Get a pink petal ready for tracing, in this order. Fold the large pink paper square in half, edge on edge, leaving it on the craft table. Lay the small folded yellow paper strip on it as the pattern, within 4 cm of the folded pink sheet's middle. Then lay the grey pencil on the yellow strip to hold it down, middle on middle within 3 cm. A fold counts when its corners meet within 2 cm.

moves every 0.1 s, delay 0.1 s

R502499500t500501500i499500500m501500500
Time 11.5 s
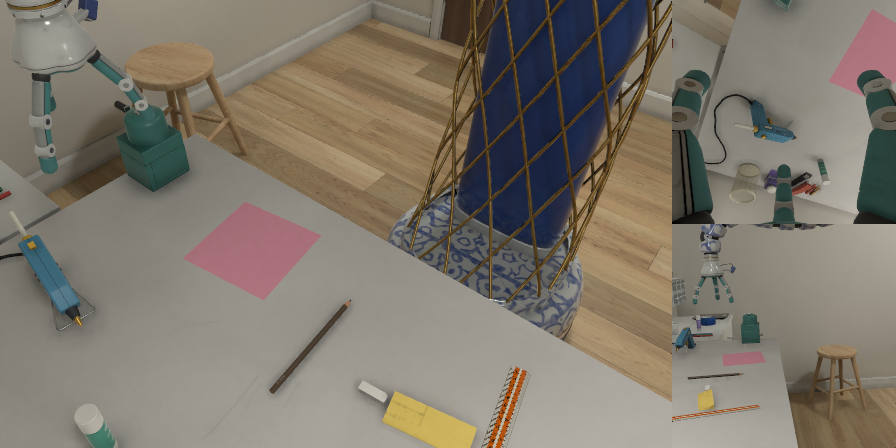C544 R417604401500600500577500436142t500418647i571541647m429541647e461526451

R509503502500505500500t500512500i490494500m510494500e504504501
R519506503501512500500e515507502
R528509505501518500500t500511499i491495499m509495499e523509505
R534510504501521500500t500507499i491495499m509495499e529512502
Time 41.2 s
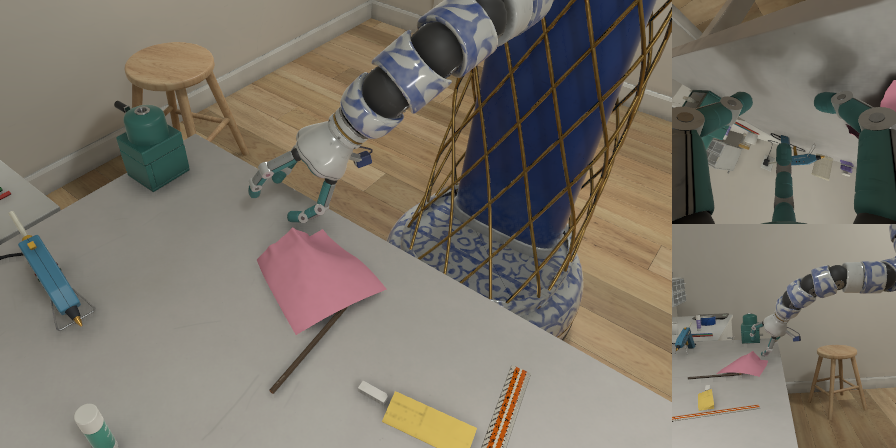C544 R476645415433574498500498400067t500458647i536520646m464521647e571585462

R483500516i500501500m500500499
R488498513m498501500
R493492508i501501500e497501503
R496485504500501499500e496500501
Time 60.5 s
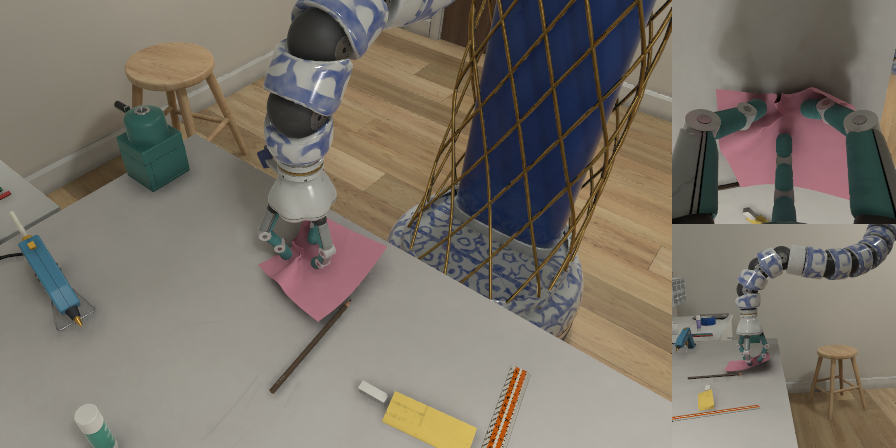C544 R489651391501600500599499514038t500472647i524514647m477513647e529574443

R499469503
R496466506
R492468510e505482497
R490476515e504484500
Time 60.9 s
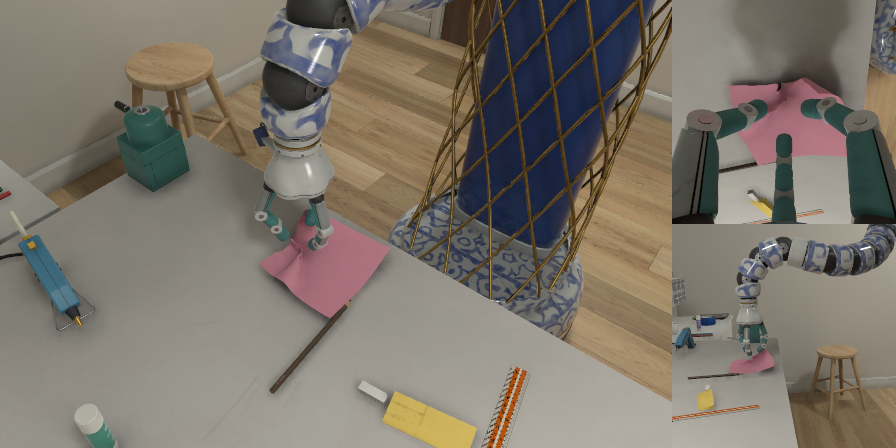C544 R488642392501600500599500514038t500473647i524514647m477514647e531570442

R489484515e501487502
R491492512e500492502
R496496506
hold
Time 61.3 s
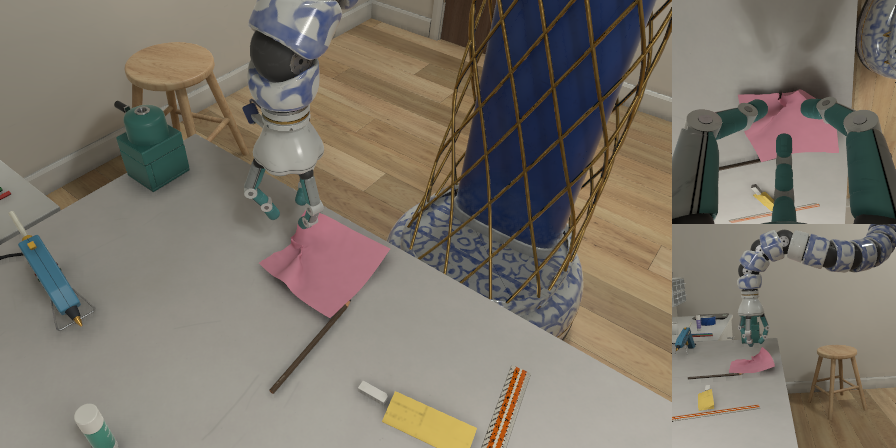C544 R484637397501600500599500514038t500473647i524514647m477514647e532566442

hold
R501500500t500501500i499499500m501499500
R502502499500498501500t500505500i496498500m504497500
R504505497500497501500
R506508496500496501500t500505500i496498500m504497500
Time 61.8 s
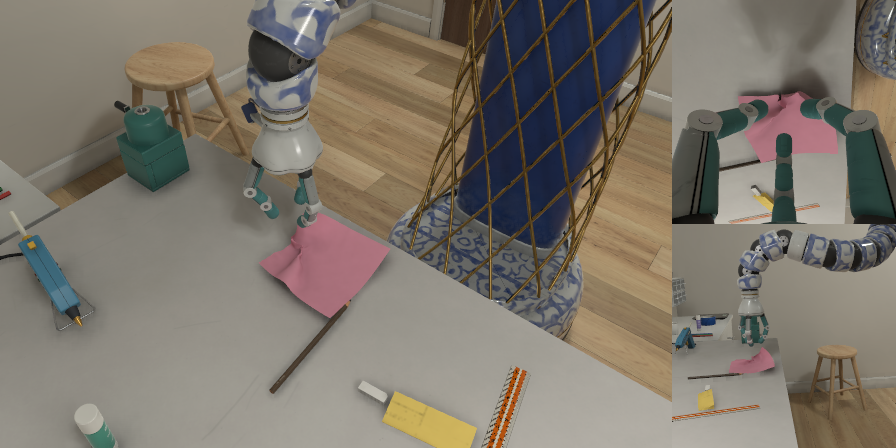C544 R484637397500600500599500515033t500476647i522513647m479512647e532566442

R507509495500496500500t500504500i496497500m504498500
R506509496500495500500t500502499i497498499m503498499
R506508496t500506498i493496497m508496497
R506507497500496500500t500502499i498499499m502499499
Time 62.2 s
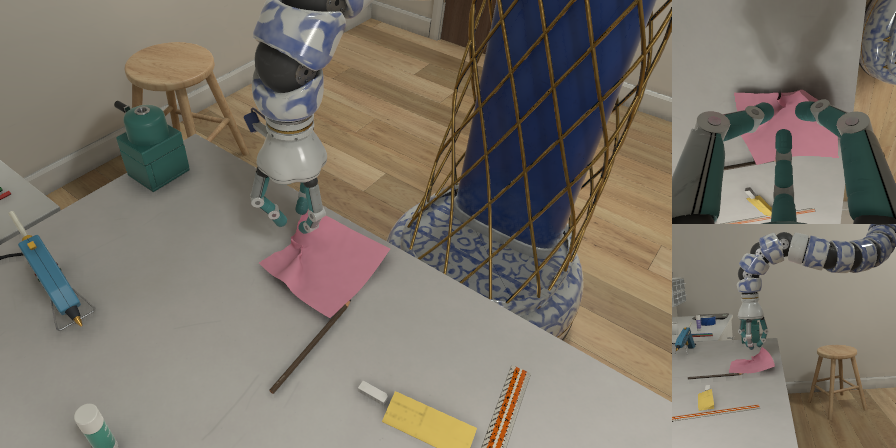C544 R486640395500600500598500519025t500480646i518510647m482510647e532567442

R506508497500496500500t500504499i495497498m506497498
R504511498t500497501i503502501m497502501
R503514499t500501500i498499500m502499500
R501516499t500497501i502501502m496502502
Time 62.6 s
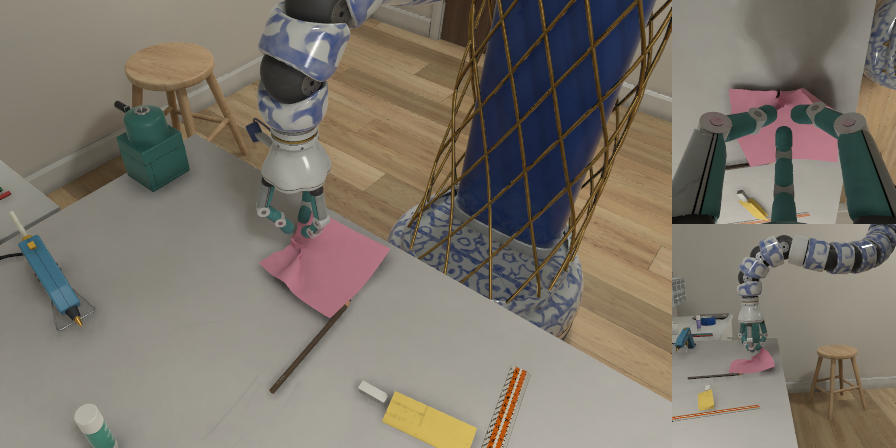C544 R487643395500600501597500523016t500483645i514508645m487507645e532568442

R501517500t500499501
R500516500
R501514501
R501511501
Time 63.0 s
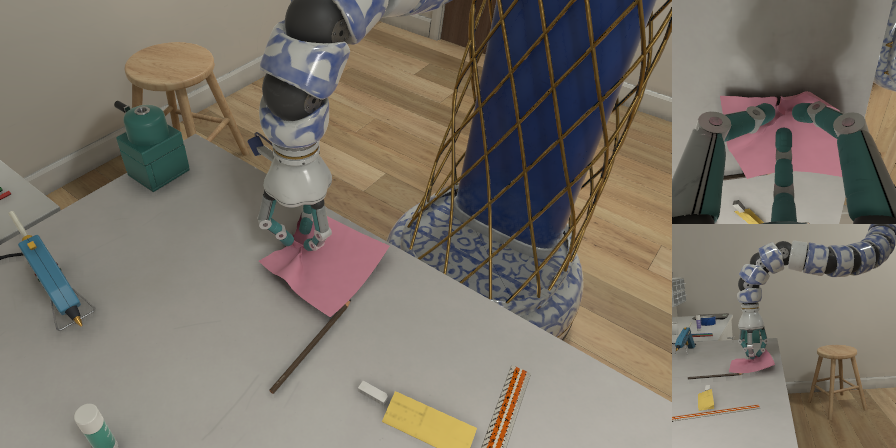C544 R487649394500600500597500523021t500481646i516509646m484509646e531571443

R502509501
hold
hold
hold
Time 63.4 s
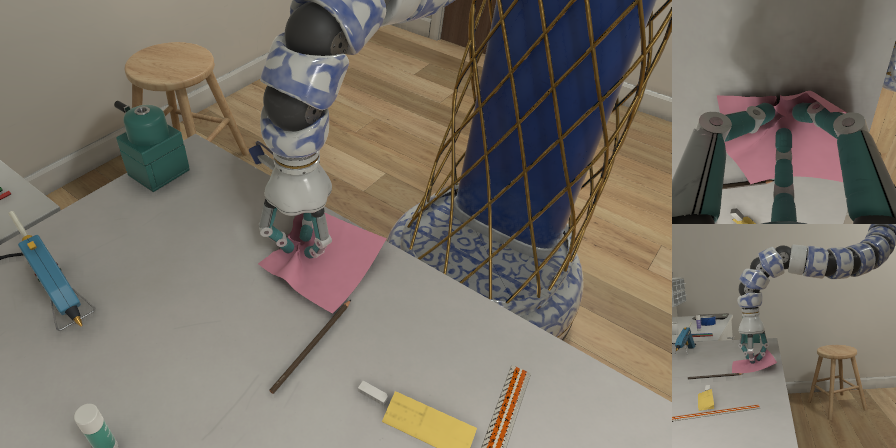C544 R487652394500600500597500523021t500481647i516509647m484509647e530573444

hold
hold
R501501500
R501503500
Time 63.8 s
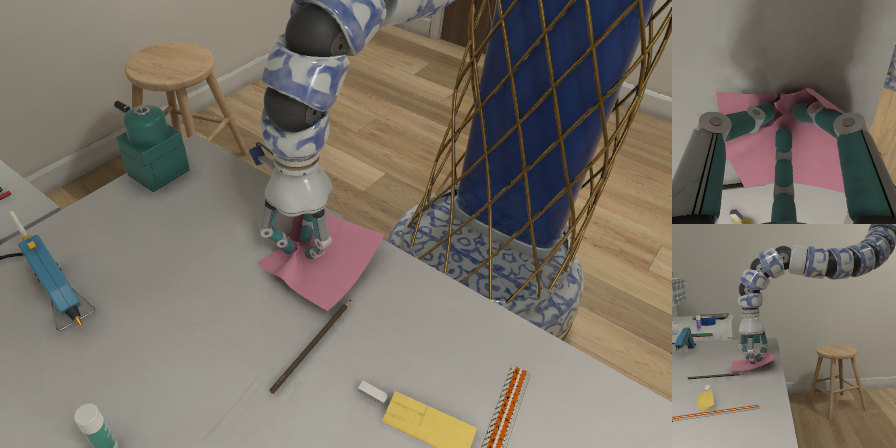C544 R487652394500600500597500523022t500481647i516509647m484509647e530573444

R500504500
R500505500
Ri501501500
hold
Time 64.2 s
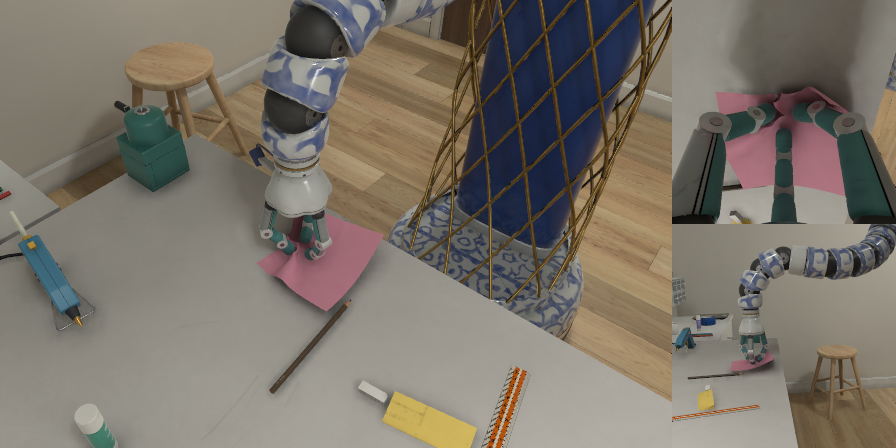C544 R487653394500600500597500523021t500482646i516509646m484509646e530573444

hold
Rt500494501i504503501m496502501
Rt500480500i516510500m484509500
Rt500471500i524514500m476514500
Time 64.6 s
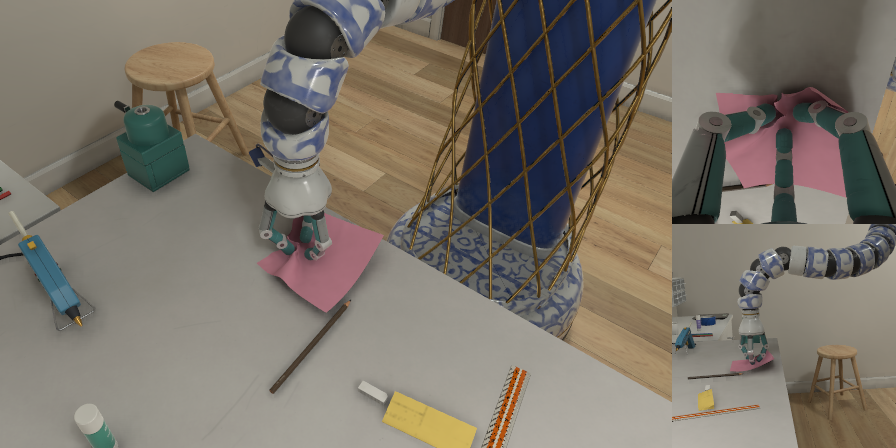C544 R487653394500600500597500523025t500479645i518510645m483510645e530574444

Rt500470500i526515500m473515500
Rt500475500i523513500m476513500
R501503501t500481500i519511500m481511500
R501504501t500497501i504502502m497502502
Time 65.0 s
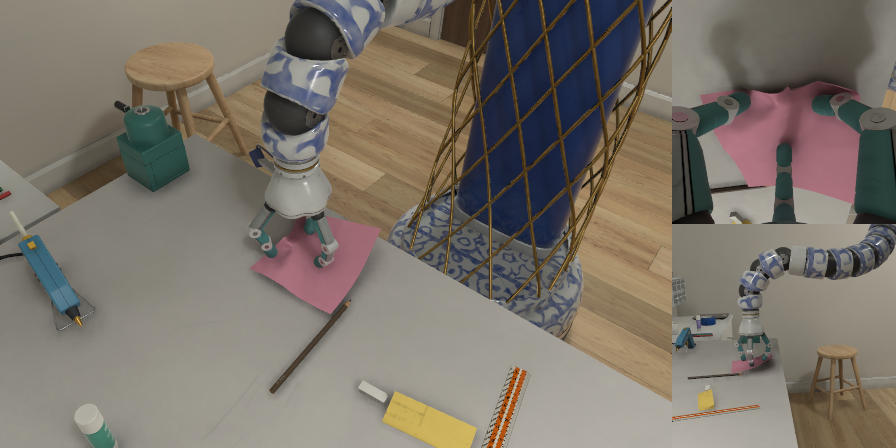C544 R487653394500600500597500523069t500455645i536521644m464521644e530574444

Rt500508501i491495501m509495501
Rt500514500i485491499m517491499
Rt500513499i485491498m517491498
Rt500509499i488493498m513493498
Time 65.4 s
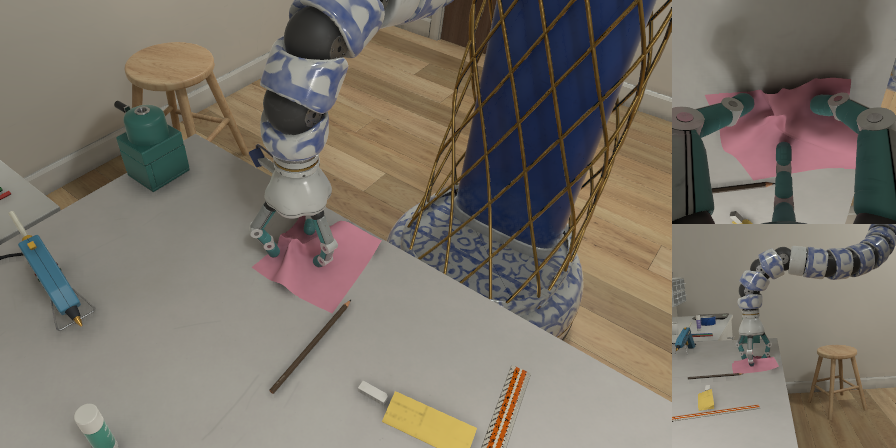C544 R487653394500600500597500523049t500464645i527515644m473516644e529574444

Rt500505500i495497500m506497500
Rt500503501i498499501m501499501
Ri501501502m499501502
R502504500m498501502
Rt500500501
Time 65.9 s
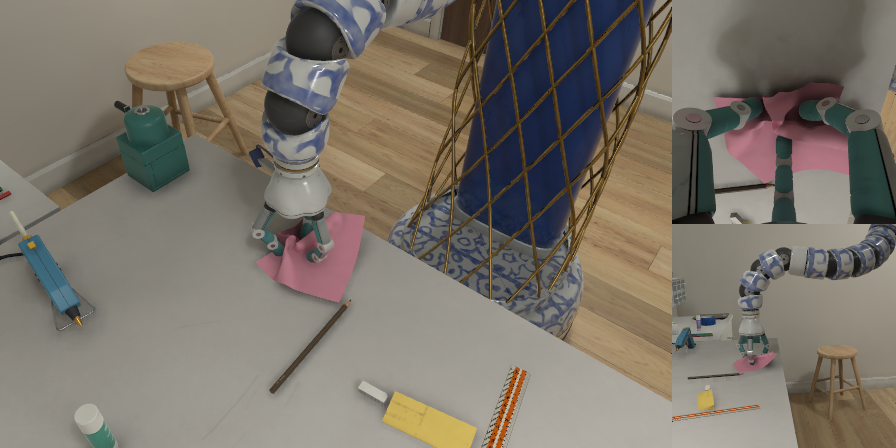C544 R487653394499600500597501523039t500468645i522513644m478513644e530574444

Ri502501501
Rm497502501
Rt500499501i502502501
Ri502502502m496502502
hold
R502504500i503502502
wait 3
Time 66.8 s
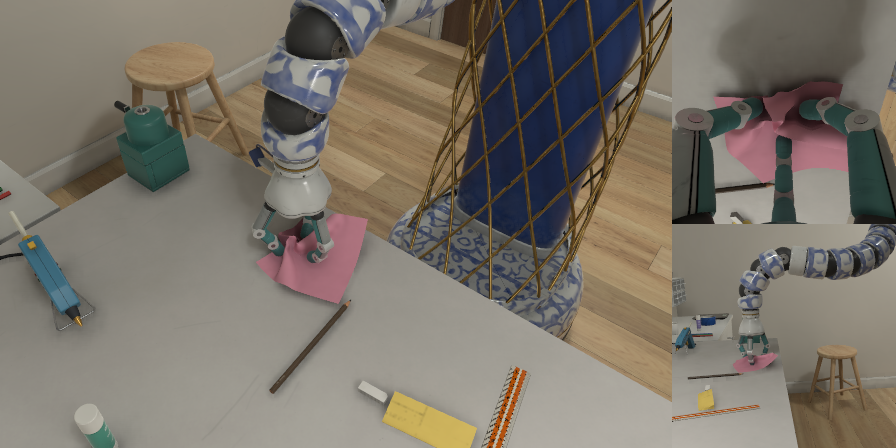C544 R487653394500600500597500523040t500468645i523513645m477513645e530574444

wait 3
R502504501
Rt500499501
hold
hold
R501500500500500500500
R501502500t500496501i506504501m494504501
R502503500t500492501i510506501m490506501
Rt500491501i512507501m488507501
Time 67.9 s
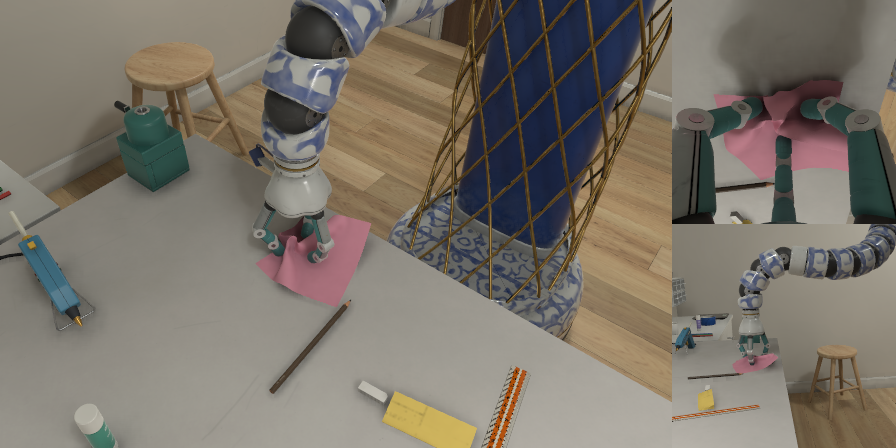C544 R487653394500600500597500523045t500467646i525514646m475514646e530574444

R502504501t500491500i511507501m489507501
Rt500493500i510506501m490506501
Rt500494500i509505501m491506501
Rm492505501
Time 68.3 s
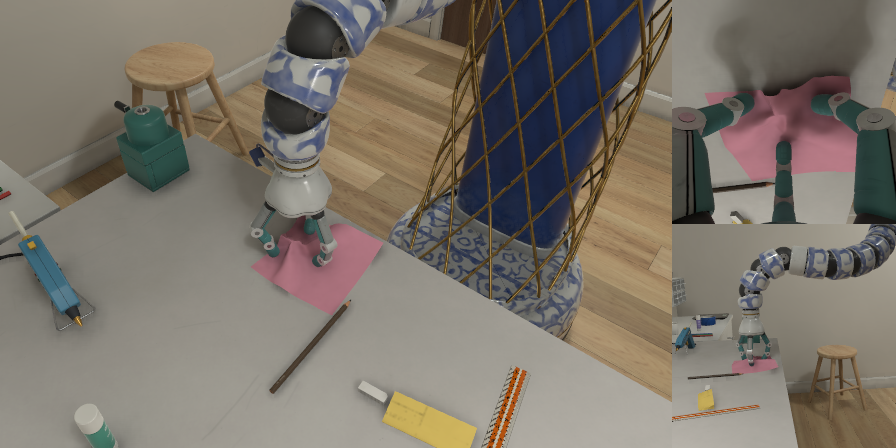C544 R487653394500600500597500523065t500458646i534520646m466519646e530574444

Ri507504501m493505501
Ri506503502
Rt500505500i495497500m505498500
Rt500511499i487492498m513492498
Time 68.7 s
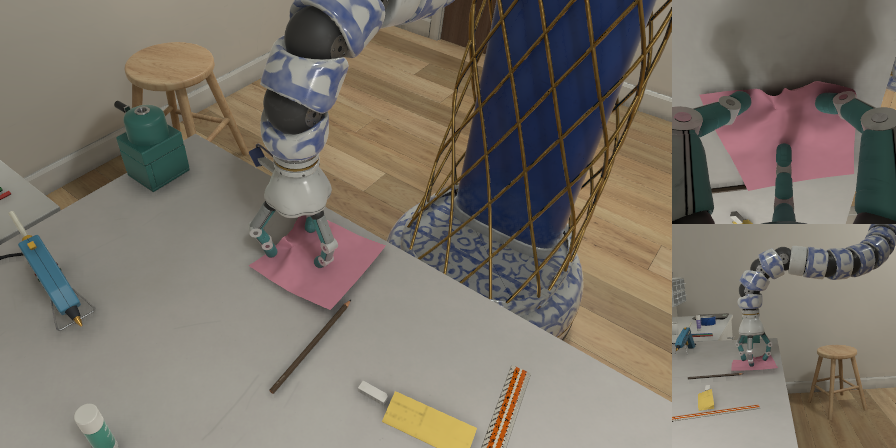C544 R487653394500600500597500523069t500456646i536521646m464521645e530574444

Rt500517496i479488494m520488494
Rt500513497i484490496m516491496
Rt500508499i492495499m508496499
Rt500502502i500500502m500500502
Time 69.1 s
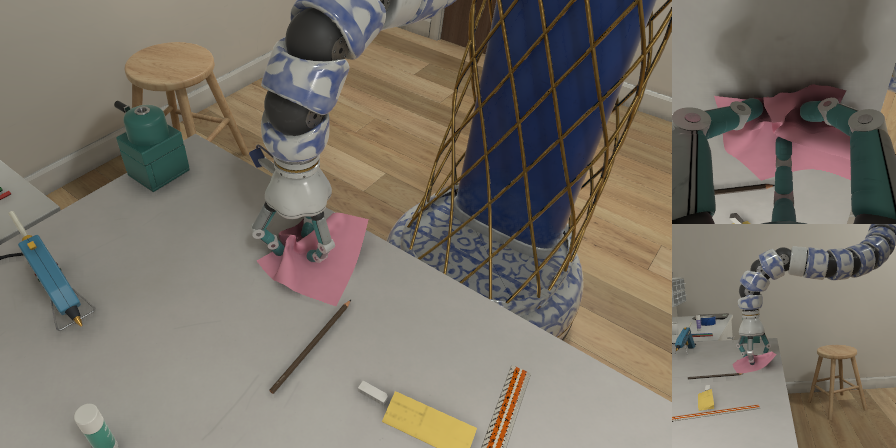C544 R487654394499600500597500523032t500472643i519511642m481511641e530574444

Rt500499502i503501503m497502503
Rt500499502
Ri503501502m497502502
Rt500499502m497502502
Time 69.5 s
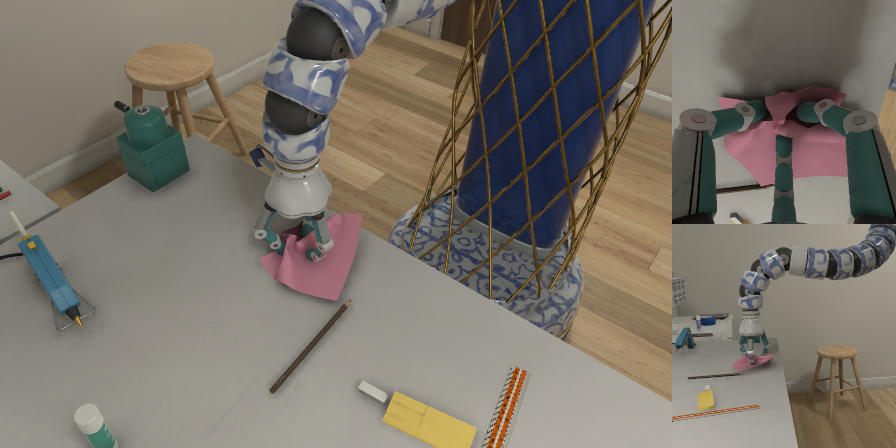C544 R487653394499600500597501523032t500472644i520512644m481511643e530574444

Ri503501502m497502502
hold
hold
hold
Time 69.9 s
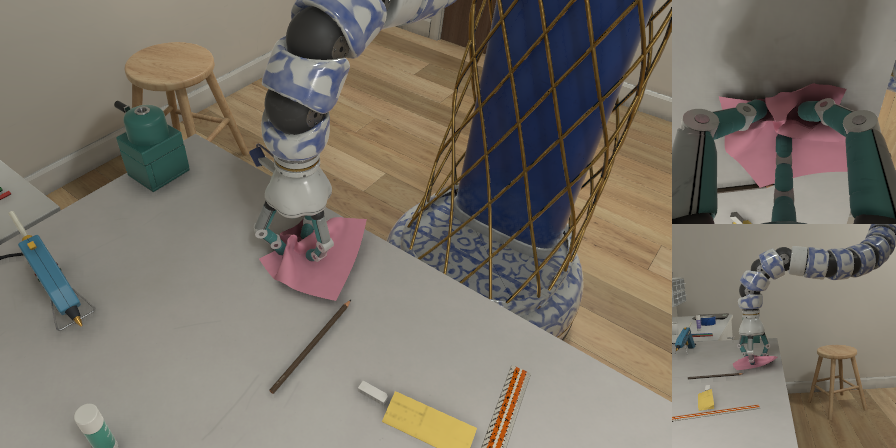C544 R487653394499600500597501523034t500473645i521512645m480512644e530574444

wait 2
R502502500t500497501i503502502m497502502
R502500500t500487502i513507503m487508503
Rt500471502i527515503m473516503
Rt500465500i533519501m466519501
Rt500471498i531518499m469518499
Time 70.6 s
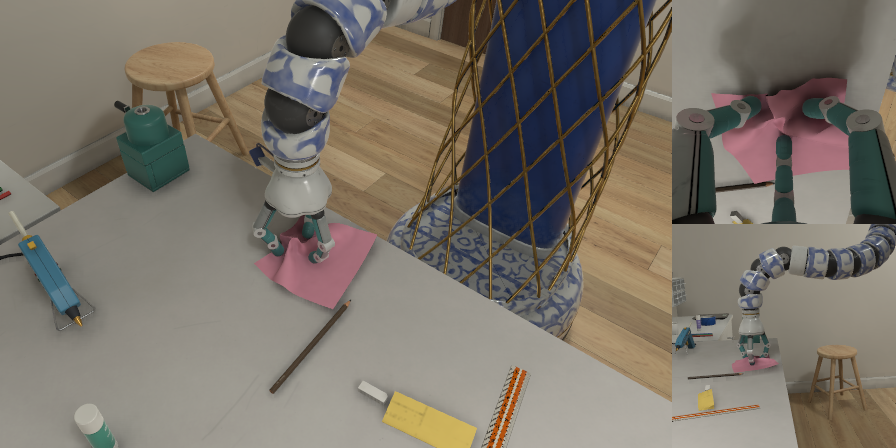C544 R487653394500600500597500523054t500461647i529517647m471517647e530574444

Rt500480497i528516497m473515497
R501499501t500495499i525512496m478511496
R501494501t500501501i519508496m484507497
R501487500i505501499m497501500
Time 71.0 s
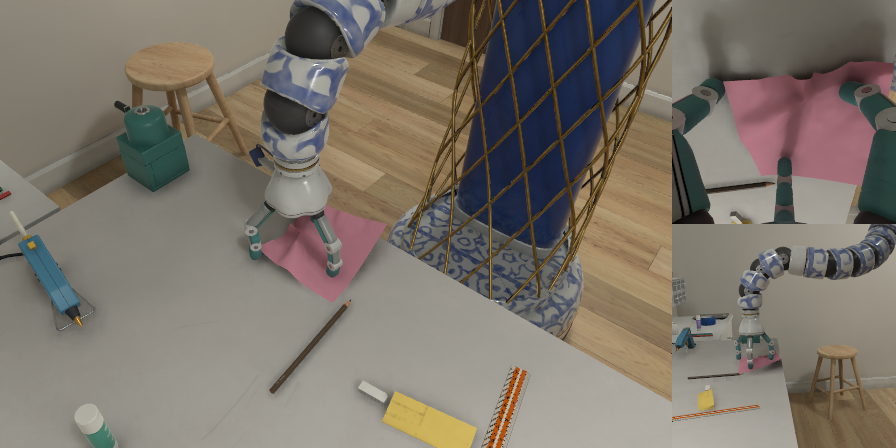C544 R487653394500600500597500523122t500431645i560535646m440535646e530574444

R502481500t500502501i494496502m507496502
R502473500i490495502m510495502
R501467500i491496502
R500463500m504498501
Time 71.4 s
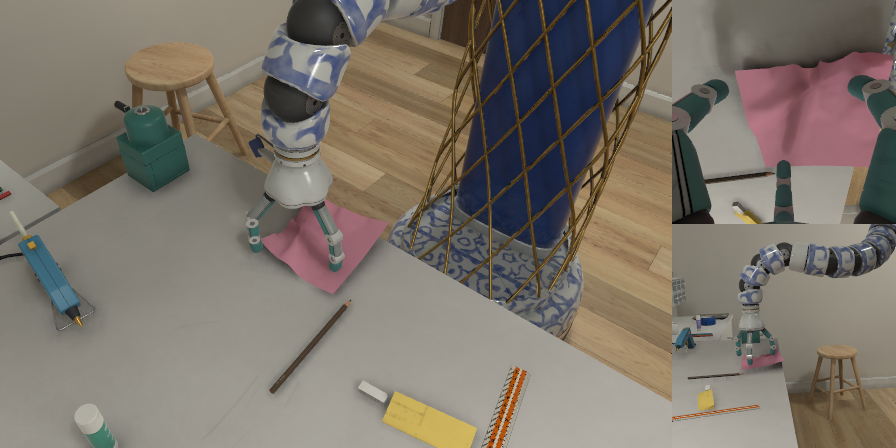C544 R487648394500600500597500523121t500435647i561535646m440534646e532571443

R501463500
R501466500
R501471499
R500481499
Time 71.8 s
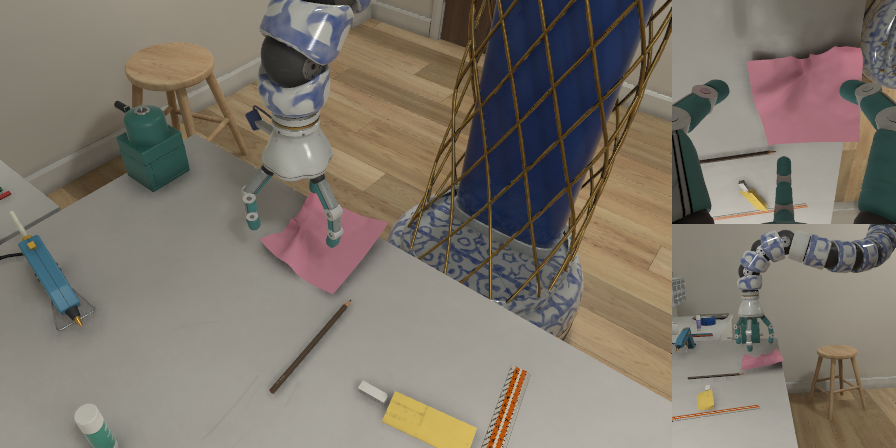C544 R487636395500600500597500523115t500435647i557533647m444533647e534566441

hold
hold
hold
hold
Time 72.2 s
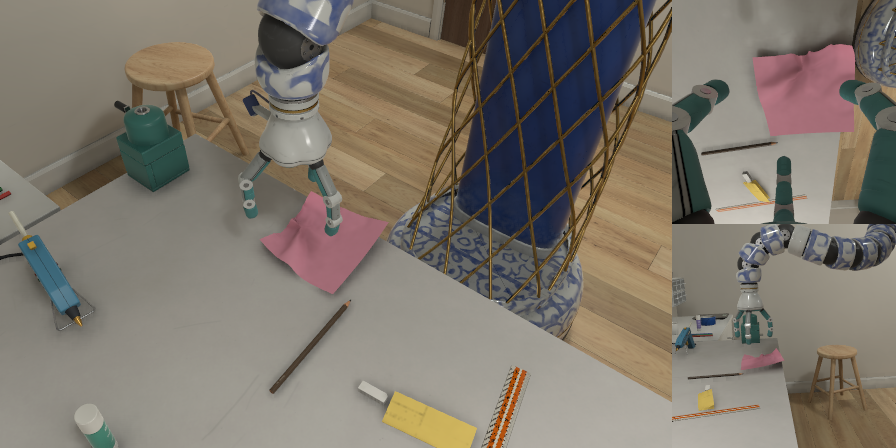C544 R487631394500600500597500523114t500435647i557533647m444532647e535563440

R503500502502507500500t500491500i508504500m492505500
R506502503505514500500
R508503504507520501500
R508504504508522501500i502501500
R507503505508522501500
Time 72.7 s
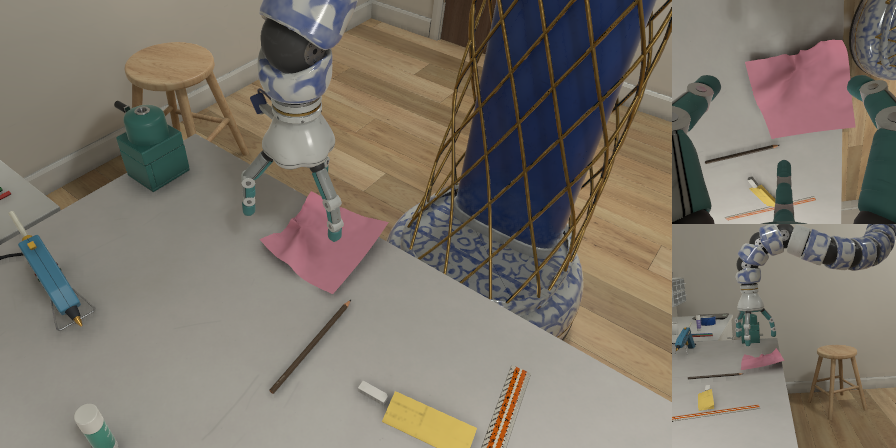C544 R488632395500600504599500512131t500427647i564537647m437537647e534563439

R507503505508522500500
R507503505508522500500
R507504504508522500500e489493496
R507504504508521501500e486492495
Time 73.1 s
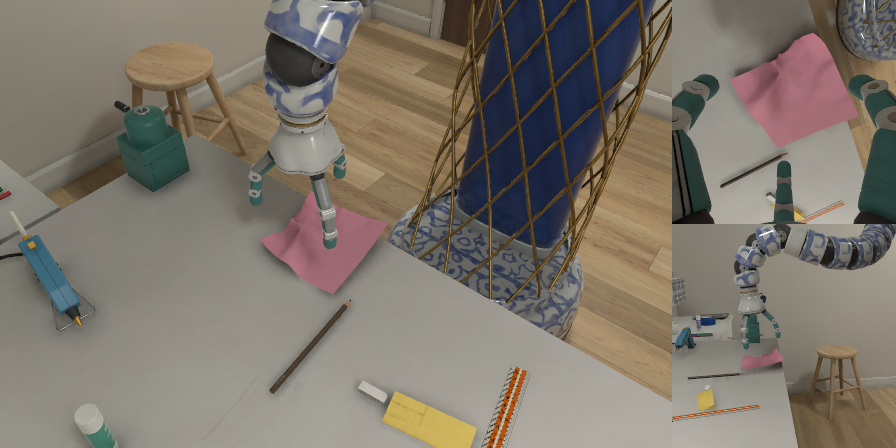C544 R491633397501599513599500486132t500426647i564537647m436537647e532563437

R507503504508522501500
R508502504508522500500
R508503505508522500500e478490499
R507503505507522500500e474488500
